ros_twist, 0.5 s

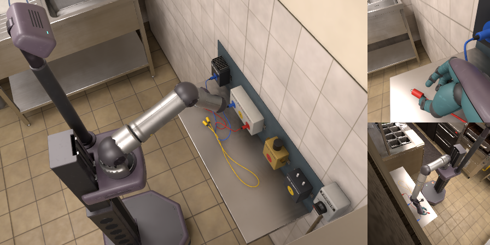R 469 385 48, -63 33 -70, 46 89 -1, 13, tips 15 27 124, 15 66 125, 7 44 74, -10 40 66, -21 39 60. Base. Camera 240 -713 1541, 8 54 -84, 96 -27 -9

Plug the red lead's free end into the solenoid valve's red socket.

twist: {linear: {x: -0.033, y: 0.027, z: -0.049}, angular: {x: 0.01, y: -0.02, z: -0.04}}
gripper: {position: 0.013}
thumb: {thumb_x: 0.000, thumb_y: 0.000, thumb_z: 0.000}
index: {index_x: 0.000, index_y: 0.000, index_z: 0.000}
middle: {middle_x: 0.000, middle_y: 0.000, middle_z: 0.000}
ring: {ring_x: 0.000, ring_y: 0.000, ring_z: 0.000}
little: {little_x: 0.000, little_y: 0.000, little_z: 0.000}
cmd_vel: {linear: {x: 0.000, y: 0.000}, angular: {z: 0.000}}
